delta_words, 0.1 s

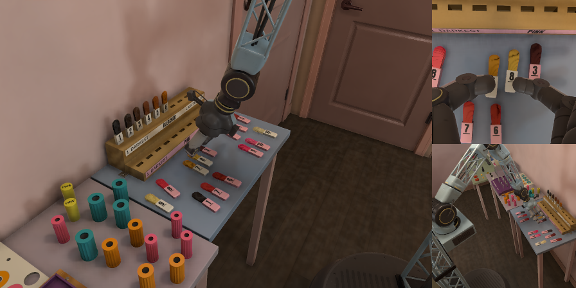R -18 593 777, -34 91 23, 55 -1 84, 23, tips 0 -24 158, 30 123 159, 0 22 160, -30 125 157. Camera 1464, 3 60 80, 100 -5 0

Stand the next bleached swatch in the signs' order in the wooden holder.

R left 4 down 18 near 11 tipnear 5 cw 1 tipright 8t500500500i500503497m500499500r500499501
